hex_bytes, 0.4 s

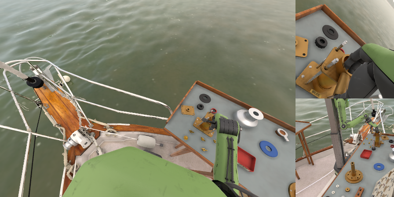R 412 615 206, 10 99 -8, 63 0 78, 46, tips 15 15 124, 23 76 125, 6 75 125, -10 40 62. Base. Camera 772, 0 83 55, 100 0 0

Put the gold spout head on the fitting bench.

7EA8017577F07ED800AD88058177F07FA7EE7FB7FE7EA7FE8008077DA800800800
